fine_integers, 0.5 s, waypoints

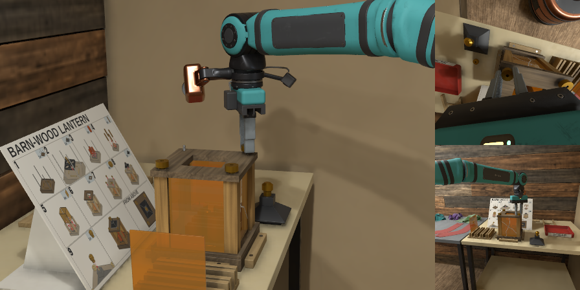R 618 -300 207, 0 0 -100, -58 81 0, 23. Camera 160 847 518, 40 -88 -24, -91 -41 -2
61761,-29971,20734,9634,-29876,16,2301

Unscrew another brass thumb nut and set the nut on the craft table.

61759,-29919,21096,25345,-18592,-137,1303
